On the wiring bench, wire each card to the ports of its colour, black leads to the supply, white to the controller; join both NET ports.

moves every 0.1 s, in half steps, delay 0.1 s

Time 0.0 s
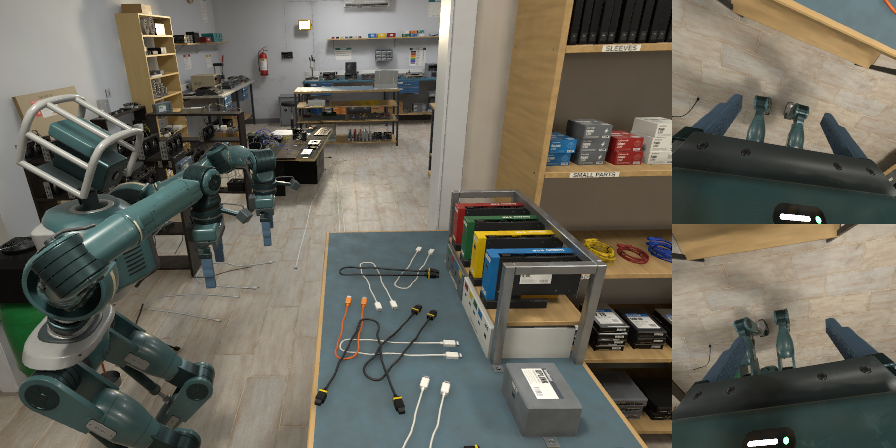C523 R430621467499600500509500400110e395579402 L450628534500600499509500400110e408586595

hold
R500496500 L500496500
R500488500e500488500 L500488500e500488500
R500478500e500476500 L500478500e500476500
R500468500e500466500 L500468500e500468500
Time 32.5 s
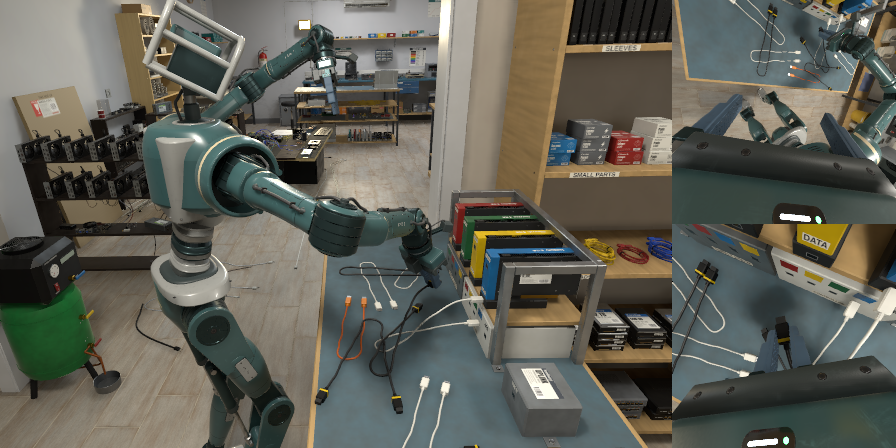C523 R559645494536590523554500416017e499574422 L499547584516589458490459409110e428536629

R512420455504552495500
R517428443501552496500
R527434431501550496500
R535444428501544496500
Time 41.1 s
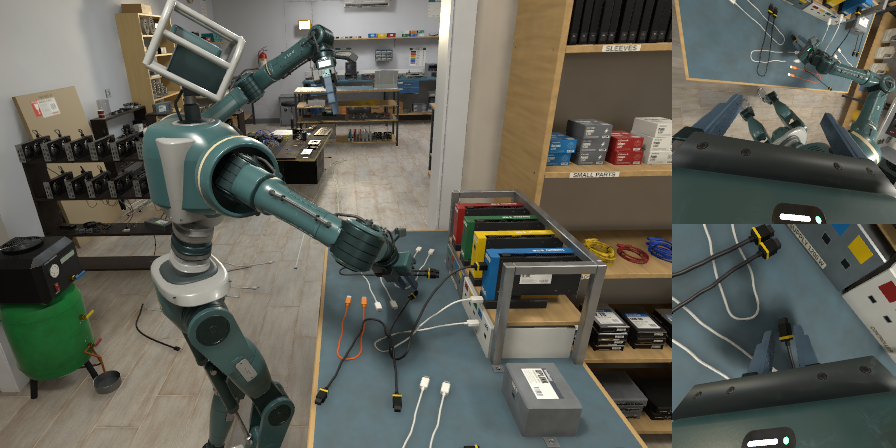C523 R549665518549583526580468449028e509589435 L499547584516589458490459409110e428536629

R507526498
R504514498
hold
hold
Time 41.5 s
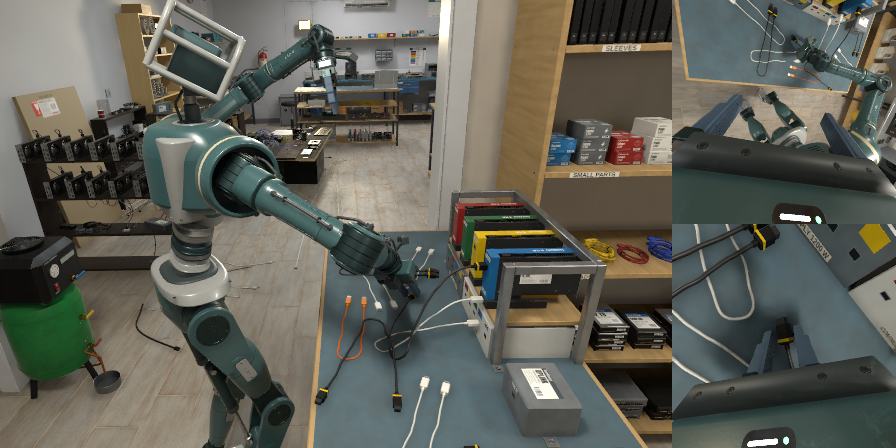C523 R550670518549583526580468449028e509592437 L499547584516589458490459409110e428536629

R500500500500502500472
hold
R500500500
hold
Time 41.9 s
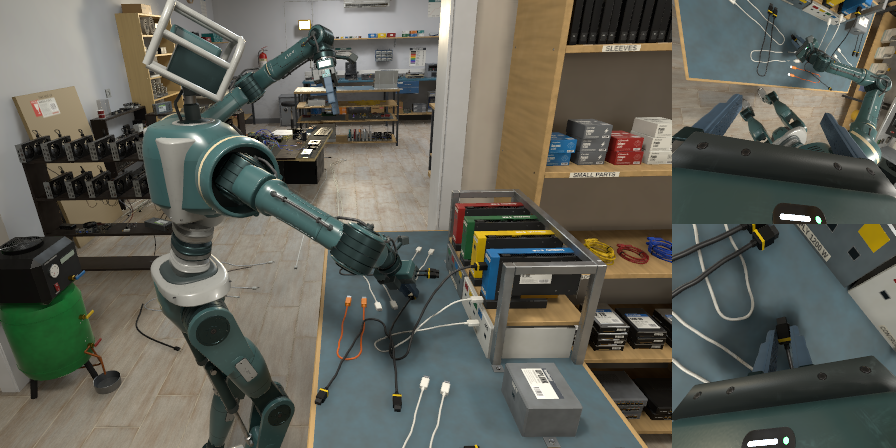C523 R550670518549583526580468449019e509592437 L499547584516589458490459409110e428536629

hold
hold
R500486500
R500468500502502501500
R501434498505516504500
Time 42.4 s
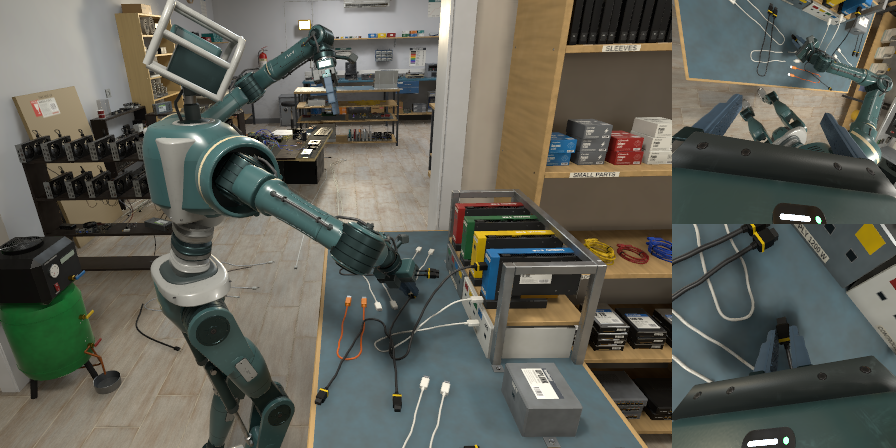C523 R550668518549583526580469448017e509591437 L499547584516589458490459409110e428536629

R506406500509534508500
R511400509512546513500
R519410518514550512500
R534436537515552510500e531502550
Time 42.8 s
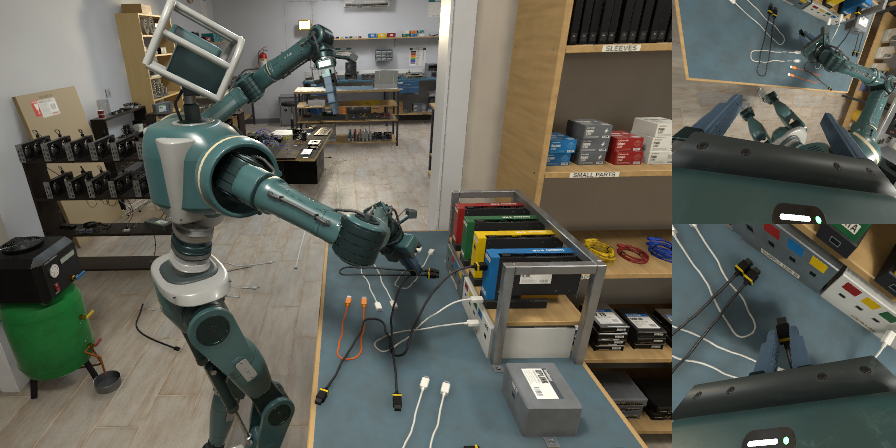C523 R551651518550585520568477430017e510587436 L499547584516589458490459409110e428536629

R548464554518552510500e537514571
R555498559519552508500e534524581
R557528554519552506500e524536580
R556558539519550503500e511542570
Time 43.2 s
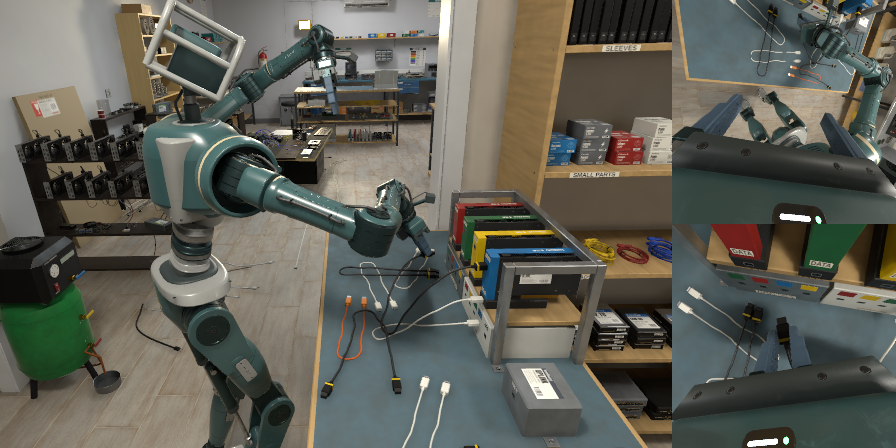C523 R563643530549587510531493405017e517589450 L499547584516590458490459409110e428536629

R550578524517546501500
R538576511511532499500
R526564501507518498500
R514540499
